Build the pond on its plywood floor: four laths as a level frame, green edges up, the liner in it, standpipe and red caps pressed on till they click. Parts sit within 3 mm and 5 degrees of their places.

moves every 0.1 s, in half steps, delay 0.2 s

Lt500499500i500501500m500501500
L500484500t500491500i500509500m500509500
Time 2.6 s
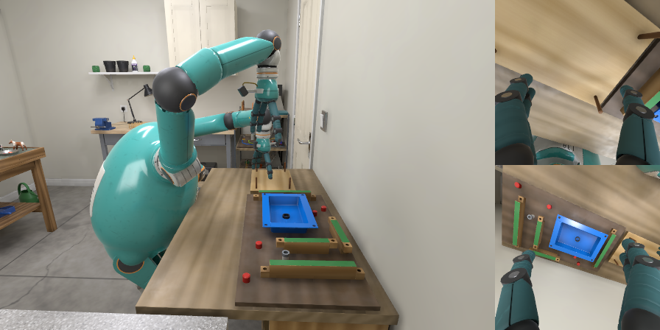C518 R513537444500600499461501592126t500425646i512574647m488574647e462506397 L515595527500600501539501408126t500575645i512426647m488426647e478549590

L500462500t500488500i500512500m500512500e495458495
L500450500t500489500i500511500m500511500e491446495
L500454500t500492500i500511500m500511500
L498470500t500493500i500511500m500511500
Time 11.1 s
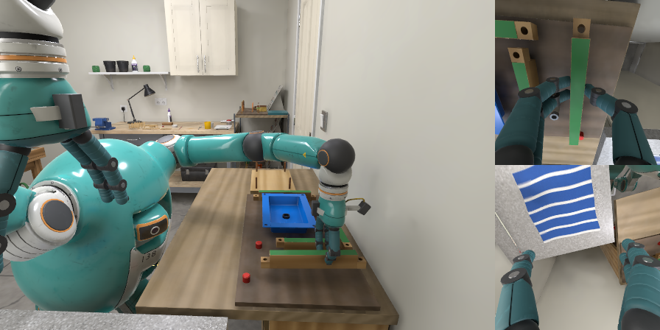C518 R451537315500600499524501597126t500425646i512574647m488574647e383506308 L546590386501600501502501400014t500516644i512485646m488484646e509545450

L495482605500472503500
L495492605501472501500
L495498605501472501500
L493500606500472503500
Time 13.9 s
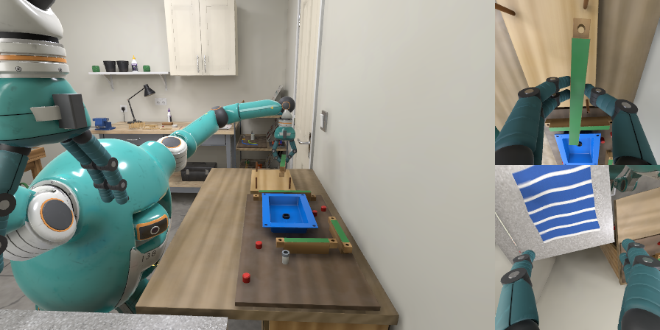C518 R451536315500600499524501597126t500425646i512574647m488574647e382505308 L538585543497600498600503492014t500516644i512485646m488484646e466539544

L499500521500494500500
L500500506500498500500
L500500500
hold
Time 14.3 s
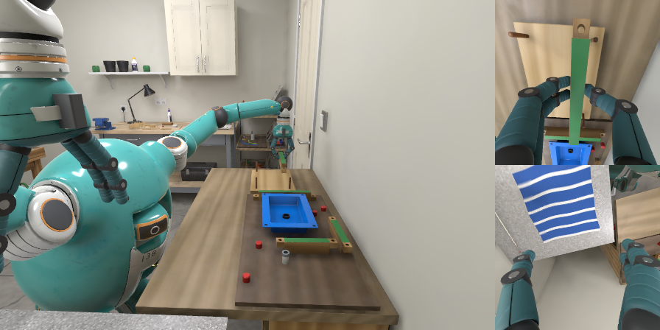C518 R451536315500600499524501597126t500425646i512574647m488574647e382505308 L538585549497600498600503498014t500516644i512485646m488484646e466539545

hold
L501500499
L506502497
L510504496
L510504496
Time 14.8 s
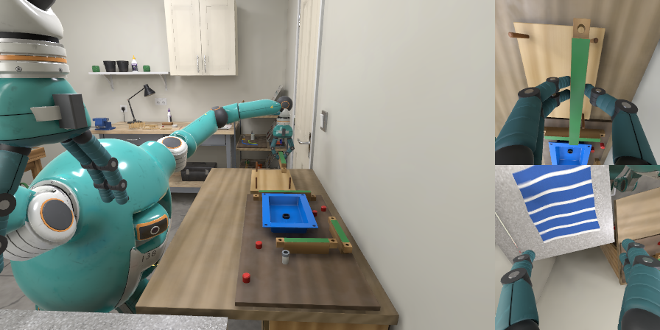C518 R451536315500600499524501597126t500425646i512574647m488574647e383505308 L538585549497600499600503498014t500516644i512485646m488484646e467539544

L507504496
L507504496
L510504496
L510504496
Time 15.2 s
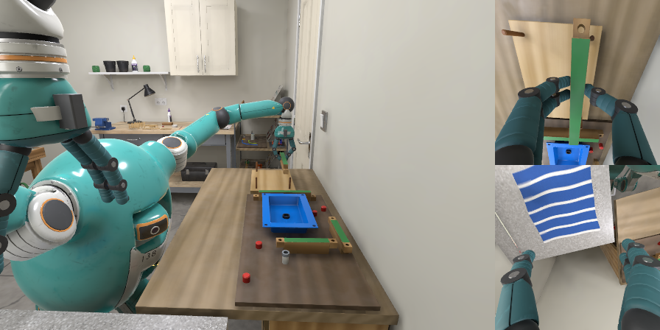C518 R451537315500600499524501597126t500425646i512574647m488574647e383505308 L540586548497600499600503498014t500516644i512485646m488484646e468540544

L510504496
L508504497
L508504497
L508504497
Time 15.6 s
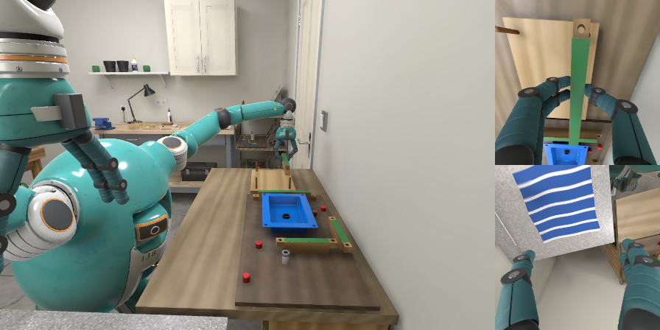C518 R451537315500600499524501597126t500425646i512574647m488574647e383505308 L542587548497600499600503498014t500516644i512485646m488484646e470541543

L507506496501500499500
L506506497
L503508500
L500510500
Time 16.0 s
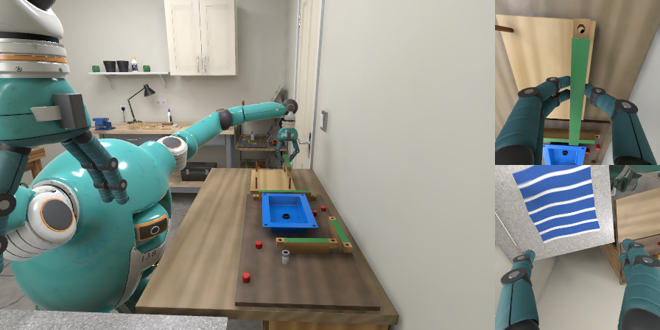C518 R451537315500600499524501597126t500425646i512574647m488574647e383505308 L544588547498600499600502498014t500516644i512485646m488484646e471541543

L500510500
L500510500
L500508500
hold
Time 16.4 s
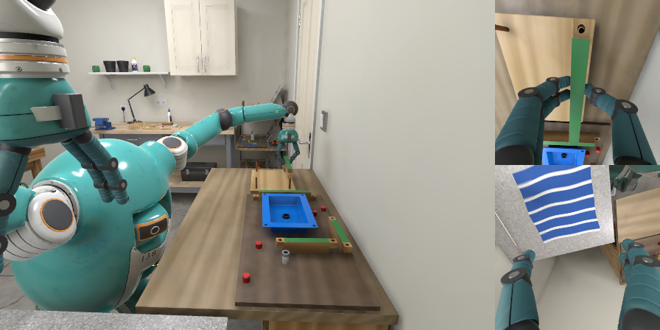C518 R451536315500600499524501597126t500425646i512574647m488574647e382505308 L544590547498600499600502498014t500516644i512485646m488484646e471542543

hold
hold
L500516500
L500532500
L500542500
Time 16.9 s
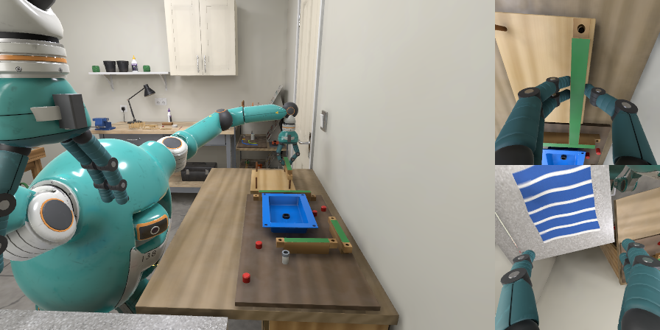C518 R451536315500600499524501597126t500425646i512574647m488574647e382505308 L544592547498600499600502498014t500516644i512485646m488484646e471542543

L500540500
L500532500
L501522501t500485493i500513495m500513495
L501512501t500495498i500505499m500505499
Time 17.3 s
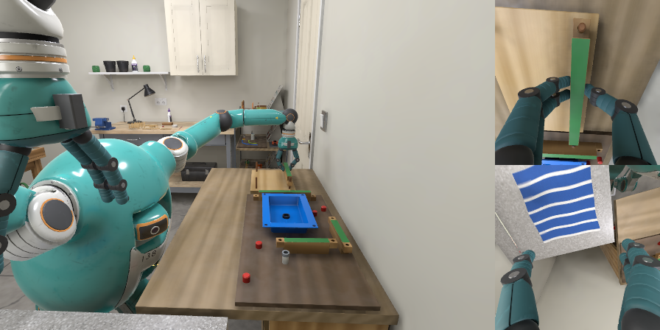C518 R451537315500600499524501597126t500425646i512574647m488574647e383505308 L544600547497600499600503498014t500516644i512485646m488484646e471543543

L500504500t500501500i500499500m500499500
Lt500502500i500498500m500498500
Lt500503500i500497500m500497500
Lt500504500i500496500m500496500
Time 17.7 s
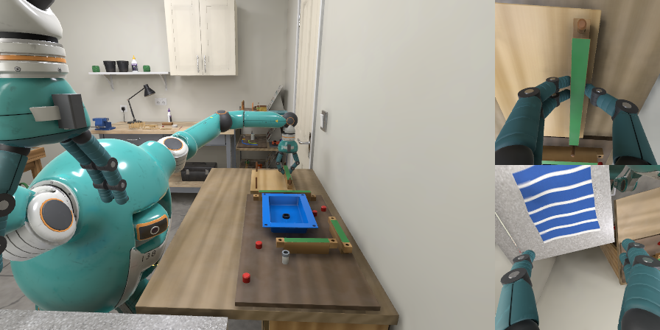C518 R451537315500600499524501597126t500425646i512574647m488574647e382505308 L544602547498600499600502498017t500518645i512484646m488483646e471543543

hold
Li500497500m500497500
Lt500502500i500497500m500498500
Lm500498500
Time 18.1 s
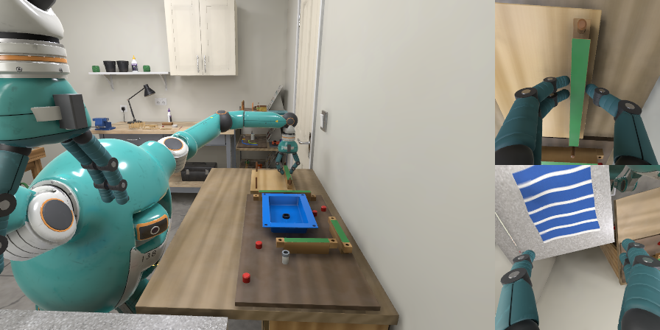C518 R451537315500600499524501597126t500425646i512574647m488574647e383505308 L544602547498600499600502498026t500522645i512479646m488479646e471543543

hold
Lt500501500
Lt500501501
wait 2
L500476500t500504500i500496500m500496500
L497450494500502500500
L487442479500516500500m500496500
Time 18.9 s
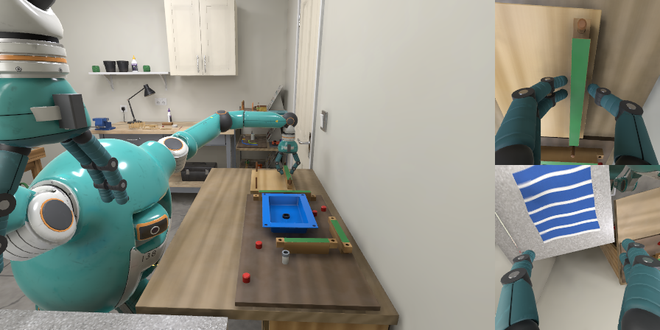C518 R451537315500600499524501597126t500425646i512574647m488574647e383505308 L544600547498600499600502497031t500525646i512477646m488477646e471543543

L479448462500530500500
L473468453500536500500
L473484453499536499500
L471496452499536499500
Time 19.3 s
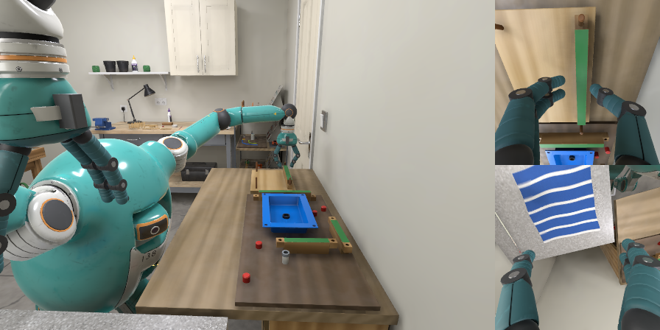C518 R451536315500600499524501597126t500425646i512574647m488574647e383505308 L541590541498600500599502483037t500528645i512474646m488473646e467540544

L473500451499538499500
L473500451500538500500
L471500452500538500500
L471500452500536500500
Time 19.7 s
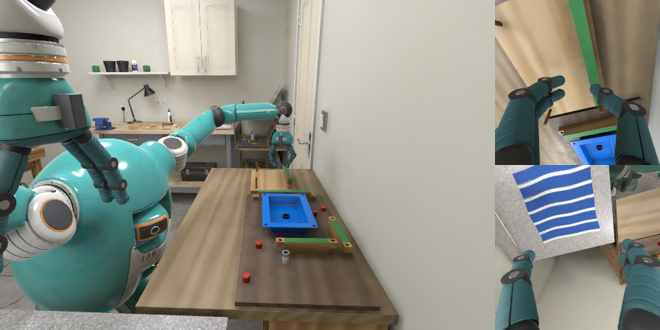C518 R451537315500600499524501597126t500425646i512574647m488574647e383505308 L535589531499600500590501456037t500528645i512473646m488473646e462538546

L470500451499536501500
L473500451497538500500
L474500452499538499500
L471500452500538500500
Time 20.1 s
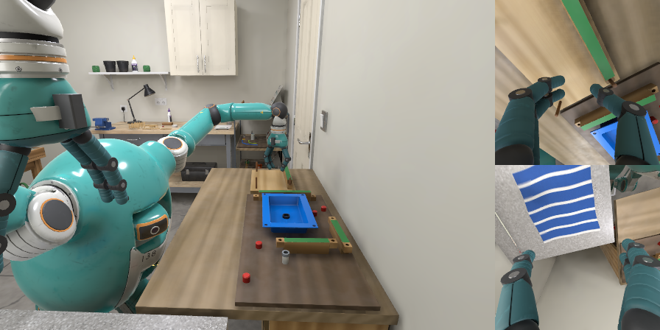C518 R451537315500600499524501597126t500425646i512574647m488574647e383505308 L528589519499600500572501431037t500528645i512473646m488473646e459536546

L471500452500536500500
L473500451500536500500
L473500451500536500500
L470500451500538500500
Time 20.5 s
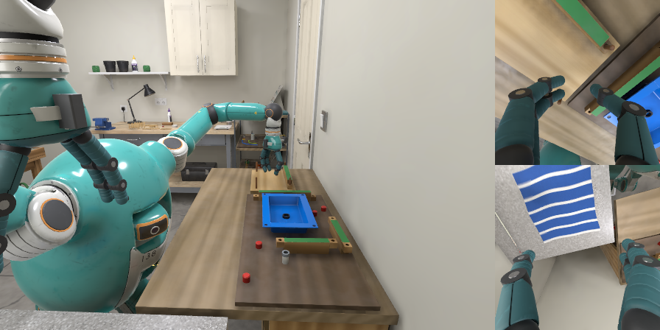C518 R451536315500600499524501597126t500425646i512574647m488574647e383505308 L522589508500600501550501414037t500528645i512473646m488473646e458536547

L471500452500538500500
L471500452500538500500
L471502452500536500500
L473504453500536500500
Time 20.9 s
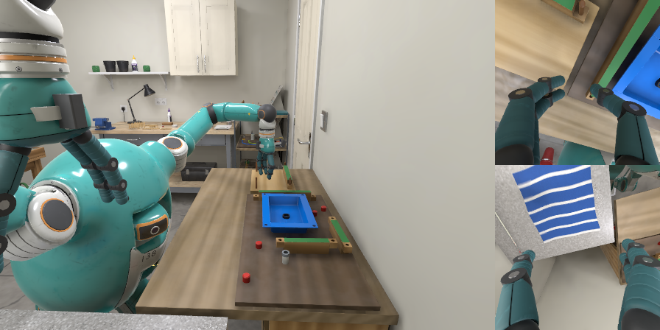C518 R451536315500600499524501597126t500425646i512574647m488574647e383505308 L516589498500600501524501403037t500528645i512473646m488473646e459536546

L477508458499532501500
L484512470499522501500
L490516482500514500500
L496512493
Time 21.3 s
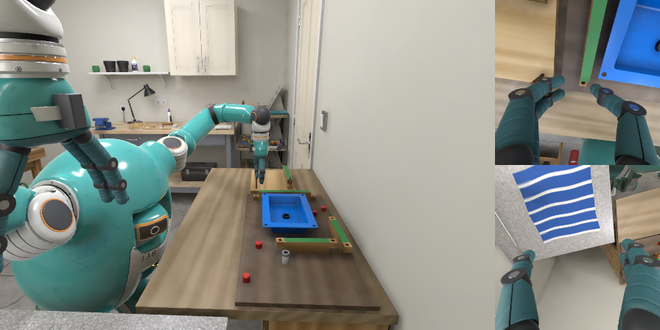C518 R451537315500600499524501597126t500425646i512574647m488574647e383505308 L511591490500600501503501400037t500528645i512473646m488473646e462537546

hold
hold
hold
hold
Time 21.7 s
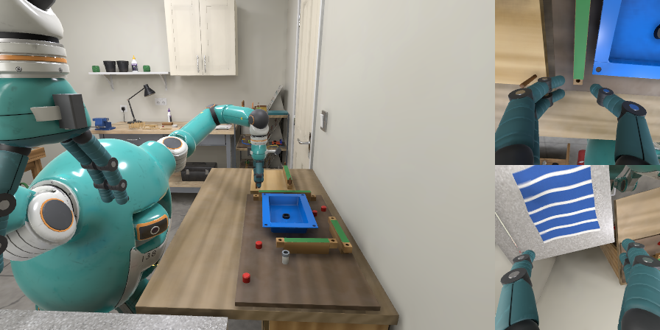C518 R451536315500600499524501597126t500425646i512574647m488574647e383505308 L510592488500600501499501400037t500528645i512473646m488473646e462537545

L501518499499500501500
L504534499
L504534499
L501528499
L500524500
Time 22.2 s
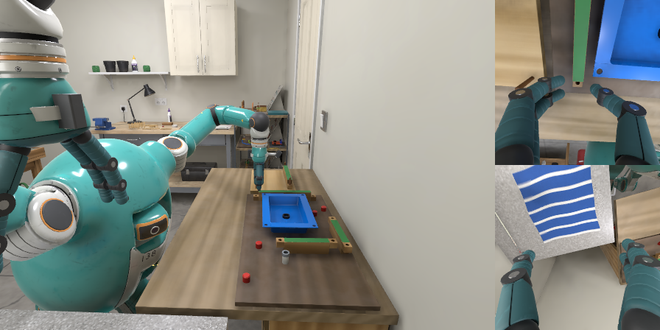C518 R451537315500600499524501597126t500425646i512574647m488574647e383505308 L511598488500600500499500400037t500528645i512473646m488473646e463538545

L500520500
L500520500
L500518500
L500510500
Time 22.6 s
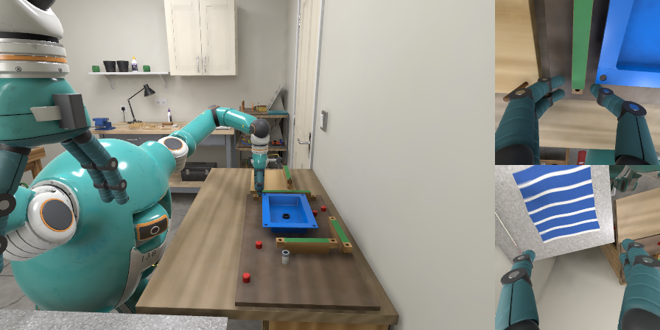C518 R451536315500600499524501597126t500425646i512574647m488574647e382505308 L511602488500600500499500400037t500528645i512473646m488473646e463538545

hold
hold
Lt500492500i500508500m500508500
Lt500488500i500511500m500512500
Lt500488500i500511500m500512500
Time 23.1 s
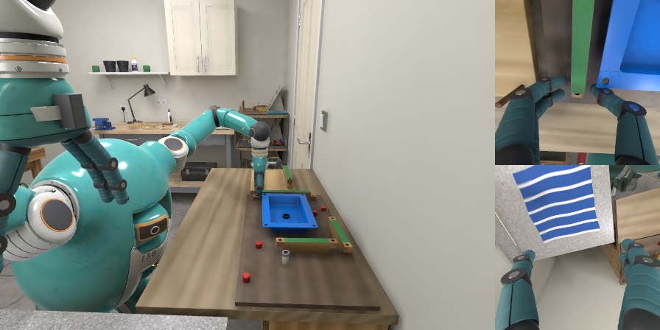C518 R451536315500600499524501597126t500425646i512574647m488574647e383505308 L511604488500600500499500400035t500527645i512475646m488474646e464538545

Lt500497499i500502499m500502499
Lt500491497i500507498m500507498
Lt500483492i500514495m500512495
Lt500478490i500518493m500516494
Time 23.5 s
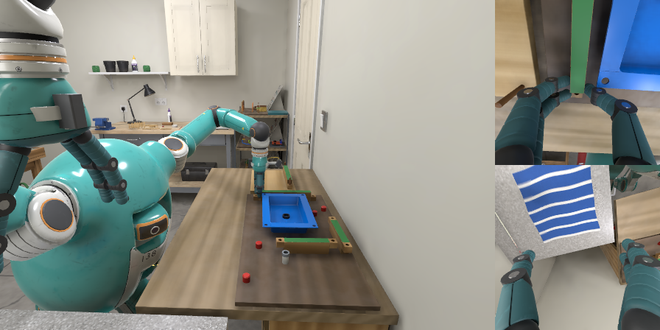C518 R451537315500600499524501597126t500425646i512574647m488574647e383505308 L511604488500600500499500400018t500518645i512482646m488483646e463538545

Lt500481491i500519493
Li500520492m500515494
hold
hold
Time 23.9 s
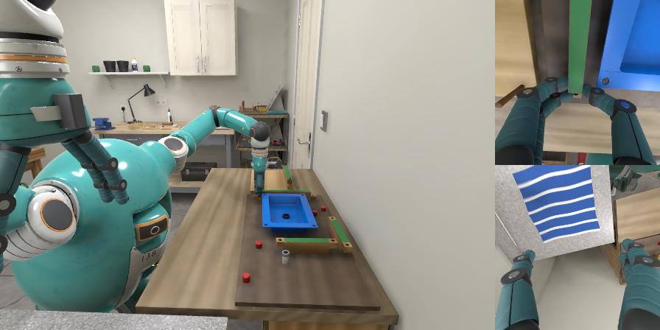C518 R451536315500600499524501597126t500425646i512574647m488574647e383505308 L511604488500600500499500400012t500514644i512483646m488487645e463538545

L500478500
L500452500
L500426506500492500500
L500416511500484500500
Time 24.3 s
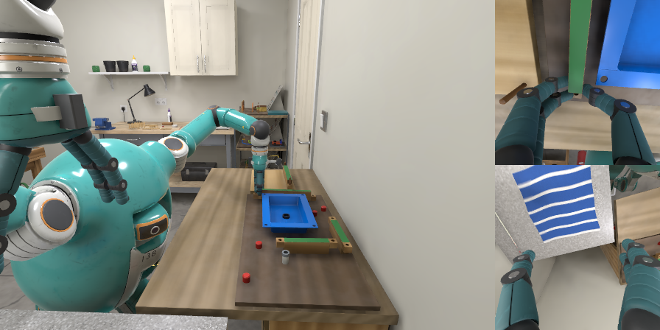C518 R451536315500600499524501597126t500425646i512574647m488574647e383505308 L511599488500600500499500400012t500514644i512483646m488487646e463538545

L503430517500474500500
L504458521501468501500
L504482524501466501500
L504492524503464500500
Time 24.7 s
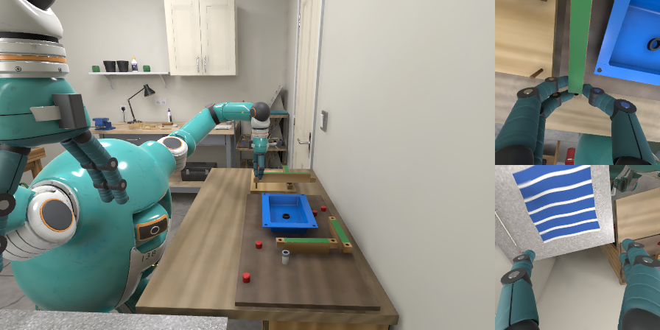C518 R451536315500600499524501597126t500425646i512574647m488574647e382505308 L511585491499600500516500401012t500514644i512483647m488487646e461536546

L504498524503464500500
L504500524503464500500
L504500524503464500500
L504500524503464500500
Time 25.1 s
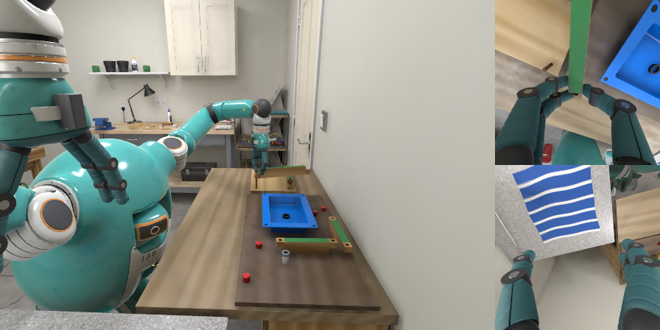C518 R451537315500600499524501597126t500425646i512574647m488574647e383505308 L512584497498600502542502409012t500514644i512483647m488487646e459535546

L503500523503464500500
L503500523504466499500t500483492i500521491m500516492e493504504
L504500524504466499500
L506498523501466499500
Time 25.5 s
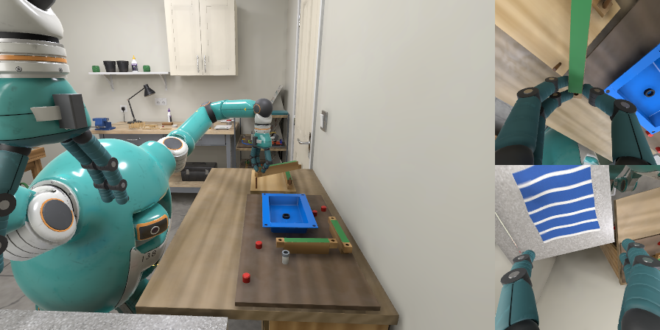C518 R451537315500600499524501597126t500425646i512574647m488574647e383505308 L513584502498600504567504425012t500514644i512483646m488487645e457535547

L504500524503464500500
L503500523504464499500
L503500523504464499500
L504500524501464499500
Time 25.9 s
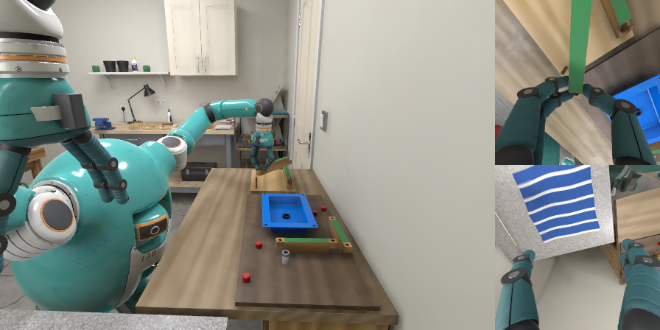C518 R451536315500600499524501597126t500425646i512574647m488574647e383505308 L514584507497600505582505443012t500514644i512483646m488487645e455535547

L504500524501466499500
L503500523504466499500
L503500523504464499500
L503500523504466499500
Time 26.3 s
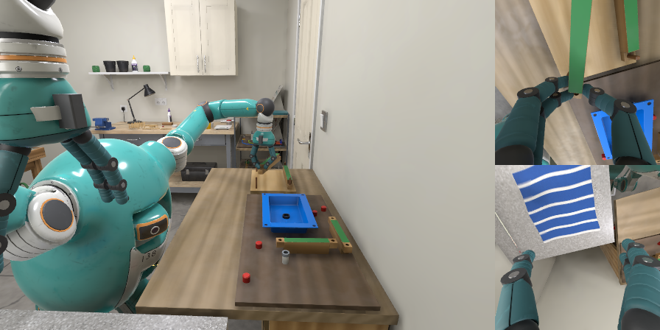C518 R451536315500600499524501597126t500425646i512574647m488574647e383505308 L515584513497600506595505470012t500514644i512483646m488487645e453534548

L504502521503468500500
L504506518503470500500
L503512514501478499500
L501514510501488499500
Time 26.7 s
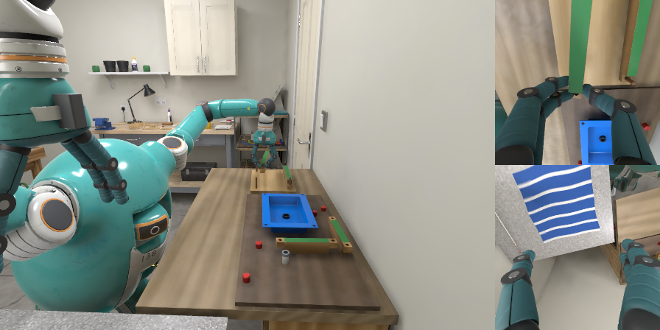C518 R451536315500600499524501597126t500425646i512574647m488574647e383505308 L515585517496600507600505491012t500514644i512483646m488487645e452534548

L500510503
L500504500t500484493
hold
hold
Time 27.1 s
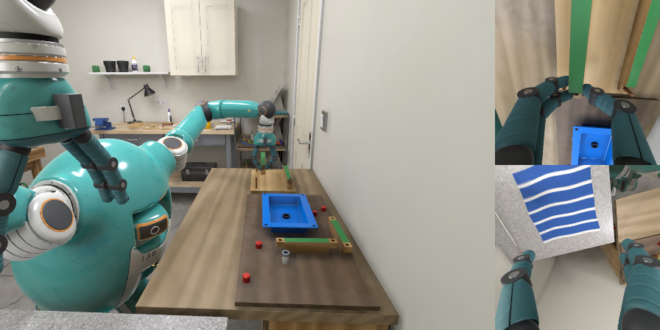C518 R451537315500600499524501597126t500425646i512574647m488574647e383505308 L516587518496600507600504497012t500514644i512483646m488487645e451533548

hold
L499500499
L494500497500498500500
L492500497
L489500497
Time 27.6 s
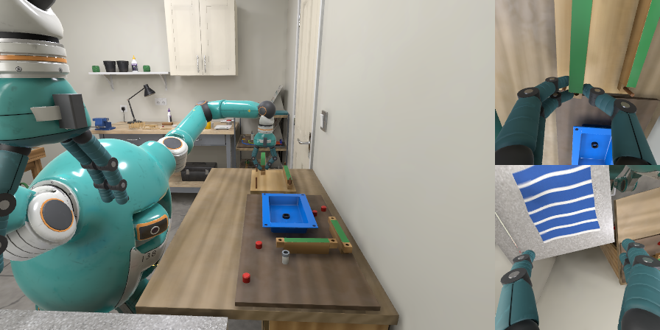C518 R451537315500600499524501597126t500425646i512574647m488574647e383505308 L515587517496600507600504497012t500514644i512483646m488487645e451533548

L489502497
L490502496
L490500496
L490500496499500501500
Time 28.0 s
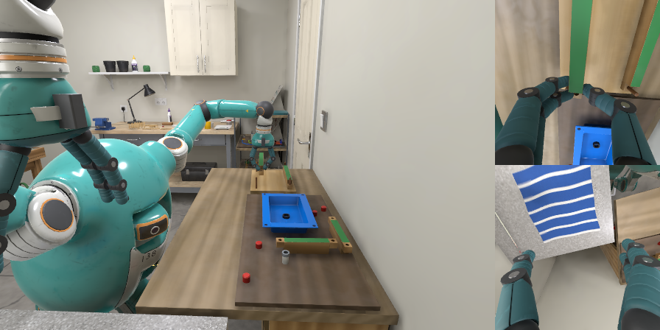C518 R451536315500600499524501597126t500425646i512574647m488574647e383505308 L513587517496600507600504498012t500514644i512483646m488487645e449533548

L492500497
L492502497500498500500
L489502497500498500500
L489500497
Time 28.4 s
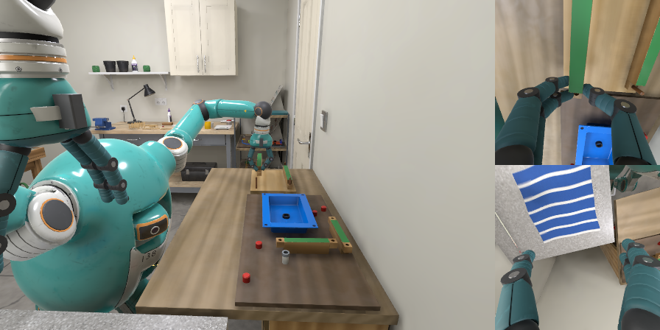C518 R451536315500600499524501597126t500425646i512574647m488574647e383505308 L511588516495600506600505498012t500514644i512483646m488487645e448532548

L492502497
L494506497
L496508499500500500500
L500510500
